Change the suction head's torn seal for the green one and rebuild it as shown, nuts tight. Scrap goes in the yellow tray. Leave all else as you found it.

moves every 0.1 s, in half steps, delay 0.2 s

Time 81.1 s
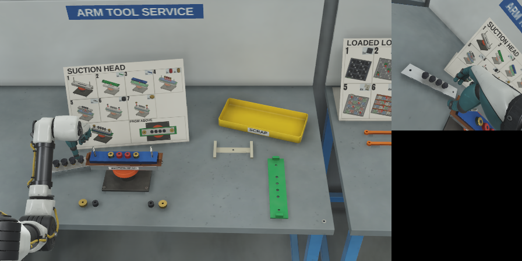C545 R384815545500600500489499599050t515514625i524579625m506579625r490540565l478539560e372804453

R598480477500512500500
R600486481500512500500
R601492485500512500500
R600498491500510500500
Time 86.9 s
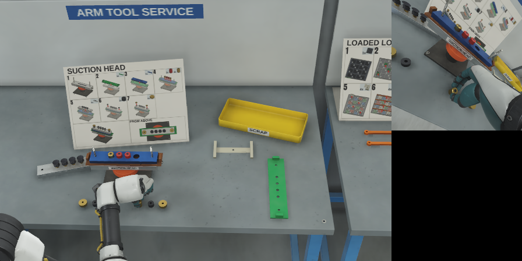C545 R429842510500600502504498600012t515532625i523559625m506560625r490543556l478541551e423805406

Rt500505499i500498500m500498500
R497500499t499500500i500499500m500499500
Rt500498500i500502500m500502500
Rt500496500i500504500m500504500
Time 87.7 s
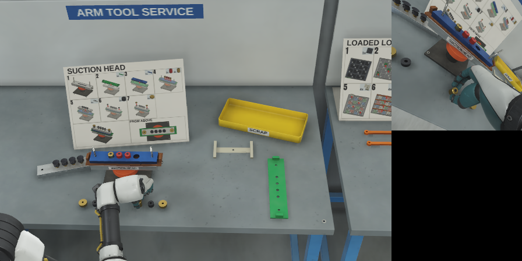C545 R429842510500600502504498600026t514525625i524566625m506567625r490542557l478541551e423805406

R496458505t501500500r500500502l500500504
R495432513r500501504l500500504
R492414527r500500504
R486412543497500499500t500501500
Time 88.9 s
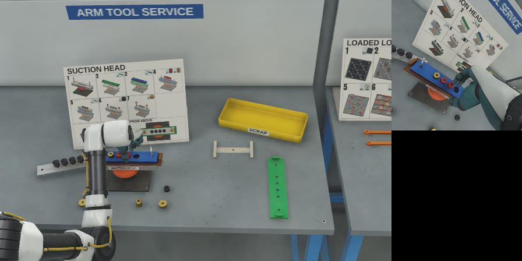C545 R421812538500600499504501600034t515523625i524571625m506572625r490540566l479539559e405801447

hold
hold
hold
R497498499
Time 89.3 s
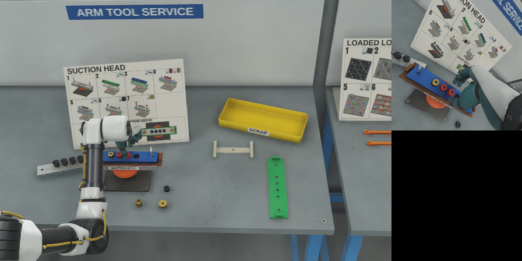C545 R420814540500600499505501600034t515523625i524571625m506572625r490540566l479539559e404801448

hold
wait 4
R499496496
hold
hold
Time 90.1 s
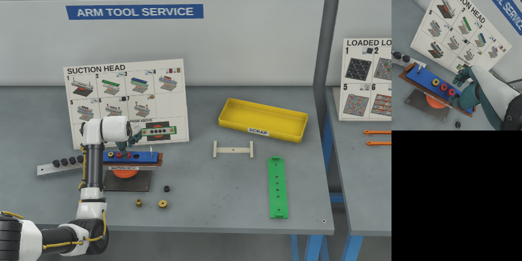C545 R420814540500600500505500600034t515523625i524571625m506572625r490540566l479539559e404801447

hold
R496512498503500501500t500506500i500496500m500495500
R496524498504500499500
R498520497504500499500t500506500i500496500m500495500
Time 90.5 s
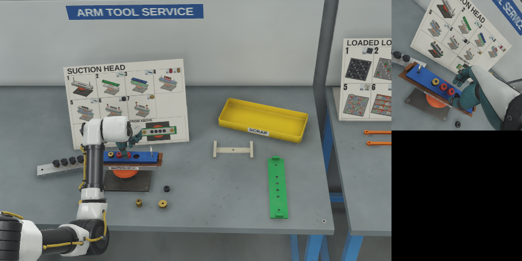C545 R421815540500600500505500600033t515523625i524571625m506571625r490540566l479539559e404802447

Rt500506500i500496500m500495500
Rt500505500i500496500m500495500
Rt500505500i500496500m500495500
Rt500506500i500496500m500495500
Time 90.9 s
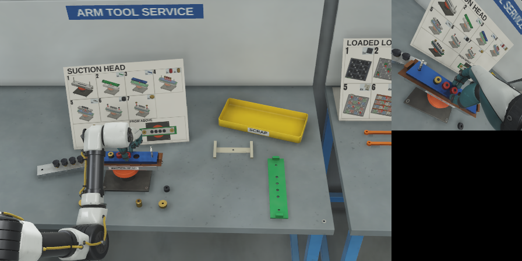C545 R421818540500600502505498600019t515531625i524565625m506564626r490540566l479539559e404803445

Rt500501499i500496500m500494499
Ri500495500m500500499
Rt500506499i500499500m500498499
Rt501512497i499499499m500497498r500500498l500500499
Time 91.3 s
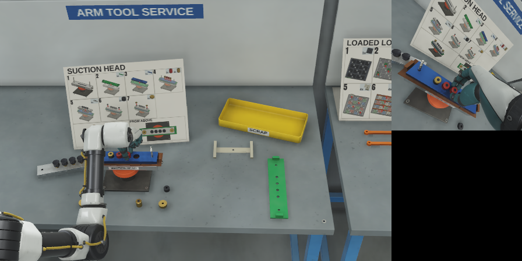C545 R421818540500600502505498600014t515531625i524561626m506560626r490540566l479539559e404803445

Rt501516496i499497498m500494498r500500497l501500497
Rt501512496
R497494499r500500497
R497480499t500510497r500500497l501500498
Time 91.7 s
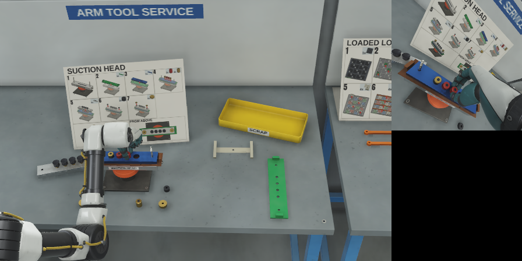C545 R421818540500600502505498600012t515535625i524562625m506561625r490540564l479539557e404803445

R498466497l500500498
R498464479r500500497l500500498
R497474459r500500497l500500498
R497496432
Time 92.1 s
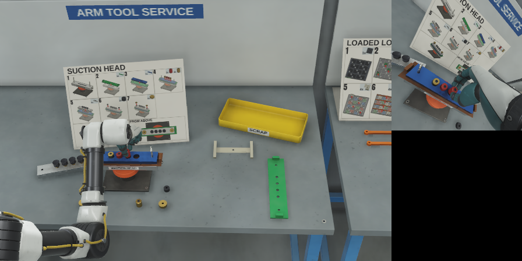C545 R420813539500600502505498600012t515534625i524562625m506561625r490540561l479539555e405802445

R498516415t501512497i499495499r500501497l500501498
R497538410t501513496m500493497
R497556417t501514495i499494498l500501498
R497572432r499501499l500501499
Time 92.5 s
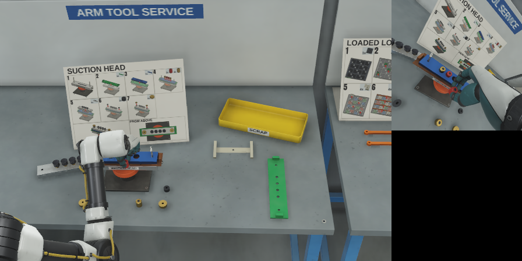C545 R420816523501600503505497600012t516535625i524562625m506561625r490541557l479540552e414806427

R495580446t500514496l500501499
R495578465
R497568481r500502499l500501499
R497552492
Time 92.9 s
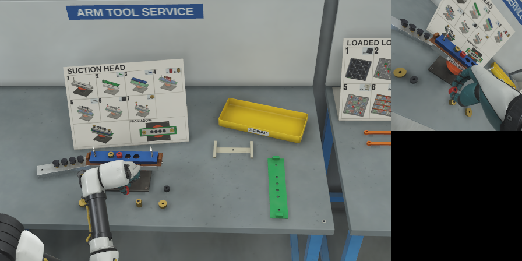C545 R420833511500600502504498600012t515535625i524562625m506561625r490541556l478541551e417808409

R499536498
R498518501
hold
hold
